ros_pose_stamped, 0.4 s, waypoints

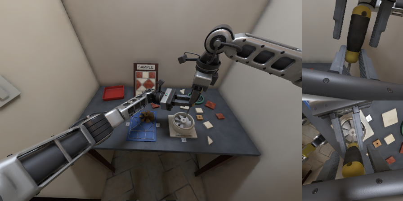R 432 -176 241, 1 3 -100, 92 -40 0, 56. L 433 -173 207, -39 -89 22, -91 40 0, 26. Base. Head 0 45. Camera 121 0 525, 71 0 -71, 0 -100 0
right_pose: {position: {x: 0.4322, y: -0.1760, z: 0.2411}, orientation: {x: -0.837, y: -0.546, z: -0.014, w: 0.009}}
right_gripper: {position: 0.0559}
left_pose: {position: {x: 0.4331, y: -0.1727, z: 0.2072}, orientation: {x: 0.341, y: -0.523, z: 0.426, w: 0.654}}
left_gripper: {position: 0.0264}
base: {forward: 0.0000, left: 0.0000, turn_left: 0.000}
head: {pan: -0.001, tilt: 0.785}

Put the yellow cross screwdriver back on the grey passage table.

right_pose: {position: {x: 0.4321, y: -0.1765, z: 0.2405}, orientation: {x: -0.837, y: -0.547, z: -0.014, w: 0.009}}
left_pose: {position: {x: 0.4433, y: -0.1508, z: 0.2073}, orientation: {x: 0.341, y: -0.523, z: 0.426, w: 0.655}}
left_gripper: {position: 0.0000}
base: {forward: -0.0001, left: 0.0000, turn_left: 0.000}
